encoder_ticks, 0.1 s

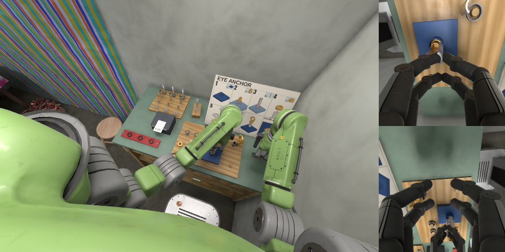R joints 2 -33 83 56 130 135 -49, 445 -207 181, -1 1 -100, -100 5 1, 27, tips 18 -22 147, 18 22 147, -18 22 147, -18 -21 147. L joints -31 -1 41 66 54 -138 -102, 442 -27 122, -6 -1 -100, 99 -10 -5, 0, tips 18 7 147, 18 -8 147, -18 -6 146, -18 6 146. Torso joints 818. Base. Camera 98 20 848, 48 16 -86, 32 -95 0
2066,1671,2998,2684,3524,3588,1491,27,18,-22,147,18,22,147,-18,22,147,-18,-21,147,1698,2032,2513,2797,2665,482,884,0,18,7,147,18,-8,147,-18,-6,146,-18,6,146,818,0,0,2048

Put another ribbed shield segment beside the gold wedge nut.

2066,1670,2998,2685,3524,3588,1491,27,18,-22,147,18,22,147,-18,22,147,-18,-21,147,1694,2037,2508,2792,2663,479,871,0,18,1,144,18,1,143,-18,1,143,-18,-1,143,818,0,0,2048
